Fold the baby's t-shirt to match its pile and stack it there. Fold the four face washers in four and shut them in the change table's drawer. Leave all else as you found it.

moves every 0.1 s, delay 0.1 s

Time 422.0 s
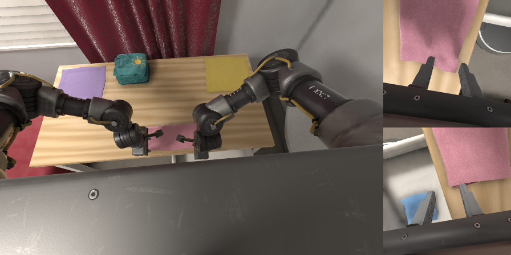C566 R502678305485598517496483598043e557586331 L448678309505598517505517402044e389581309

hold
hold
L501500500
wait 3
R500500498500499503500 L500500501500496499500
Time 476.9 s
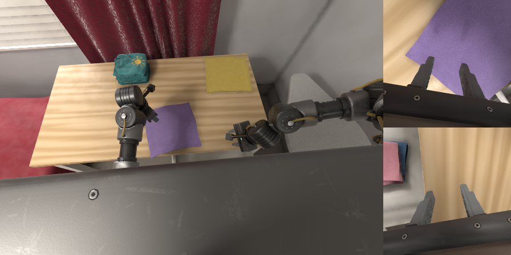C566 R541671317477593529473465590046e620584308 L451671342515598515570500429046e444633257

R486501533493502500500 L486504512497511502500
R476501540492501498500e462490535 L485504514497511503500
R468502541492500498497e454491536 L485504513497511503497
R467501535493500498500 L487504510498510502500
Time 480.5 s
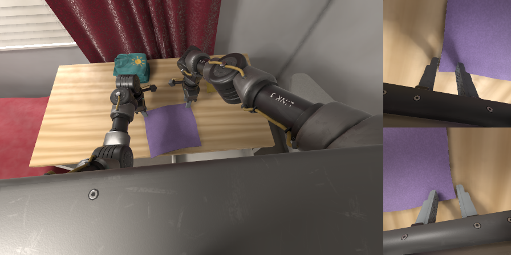C566 R490683367484598491475505597033e523583323 L438684354507600496524494403032e436626279

R499506500e498505496 L501506500
R500504500
R500502500500500500494 L500502499501500500495
R500501499e503498502
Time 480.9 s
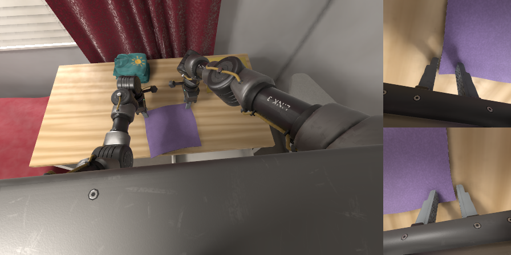C566 R490685367484598491475505597033e523584322 L438686354507600496524494403032e436625279

R500501498500500500489e507496505 L500502498500500500490
L500502498
R501501499500500500495 L501502498500500500495
R501501498 L501502497
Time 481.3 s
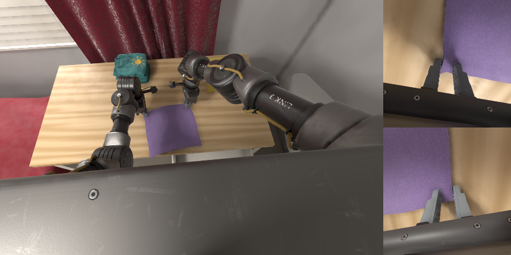C566 R490686366484598491475505597019e524584324 L438686353507600496524495403018e436626278

R501501498500500500495 L501502497500500500495
R501501498 L501502497
R501501498500500500495 L500502497499500500496
R501501498 L500502497
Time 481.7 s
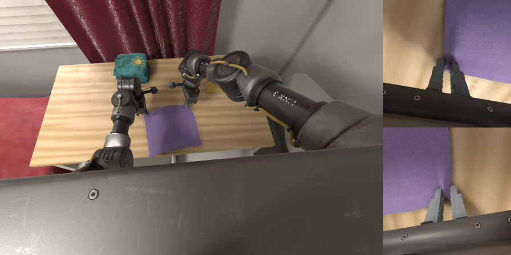C566 R490685366484598491475505597009e526583325 L439686353507600496524495403009e436626277

R502502498500500500497 L500503497500500500497
R502502498 L501502496
R502502497
R502502497 L500503497
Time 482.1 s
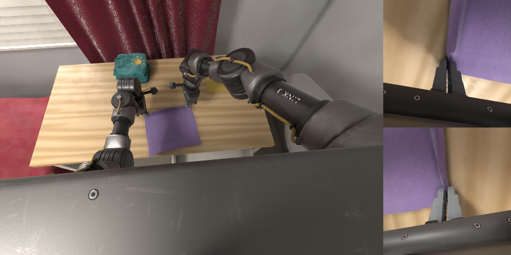C566 R490685365484598491475505597005e529582327 L439686352507600497524495403004e436627276

L500503497
R502502498500500499490
L500502497
R501499499 L500500498
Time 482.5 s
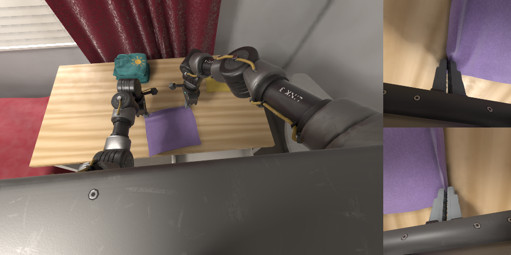C566 R490685364484598491475505597004e530581327 L439686351507600497524495403004e436627276

R501496500 L500497498
R501494500 L500494499
R501492500500500500500 L500493499
R501492500 L500492499
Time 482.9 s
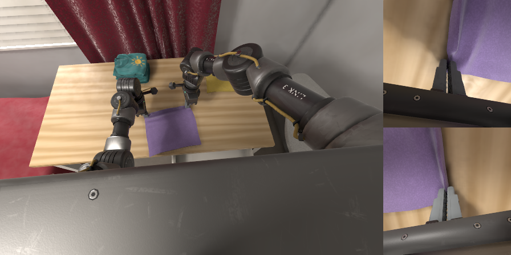C566 R490684364485598491475505597004e532580328 L439684351507600496524495403004e437627275

R501493500 L500493499
R500495500 L499495500
hold
L500500500
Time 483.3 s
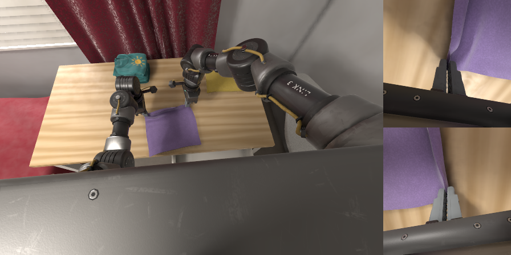C566 R490681364484598491476505597004e534578330 L439682351507600496524495403004e437627275

R500500500
L500500500
R502500500500501500500 L501500502500501501500
R505500501501502500500 L504500505501503501500
R507501501501504500500 L506500508501504500500
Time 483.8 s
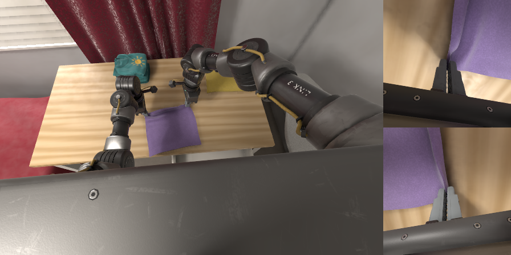C566 R491681364484598491476505597004e535578330 L439682351506600496524495403004e437627275

R509500501501504501500 L507499509501504500500
R508500501501504501500 L507499509502504500500
R508500502502504500500 L506500509502504500500
R507500501502505500500 L506500509502504500500
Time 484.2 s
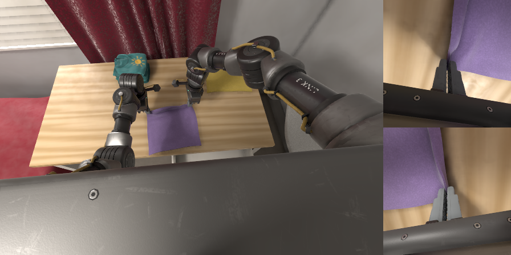C566 R494681364483598494482503598003e540578332 L442682354506600498518497402004e437626278

R508499501502505500500 L506500509502504501500
R508499501501504500500 L506500509501505501500
R508500501501504500500 L506500508501505500500
R506500500501503500500 L505499507
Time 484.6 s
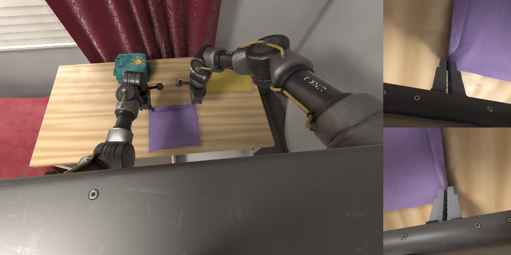C566 R497681365483598497488501599003e546577333 L444682358505600499512499401004e437624281

R504500500501502500500 L503500503501501500500
hold
R500500500
L499500500
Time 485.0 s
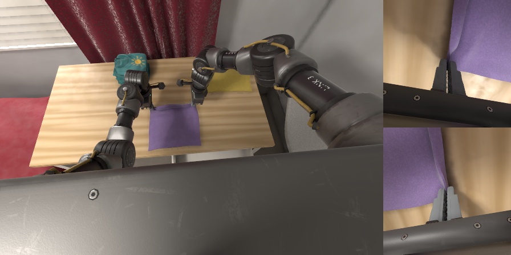C566 R498681365483599498490500600003e549577334 L446682360505600500510500400004e438623282

hold
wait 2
R501501500 L499500500
hold
hold
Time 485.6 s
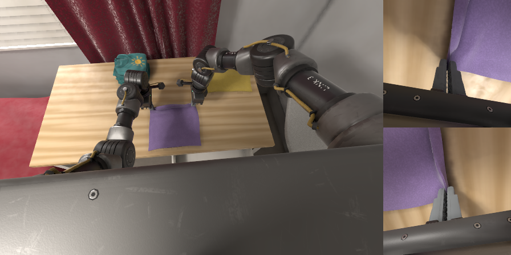C566 R498681365483598498490500600003e549578334 L445682360505600500510500401004e438623282

hold
R501492498503500500500 L500492498503500500500
R501485495507501501500 L501484495507500501500
R501480492509501501500 L501480491509500501500
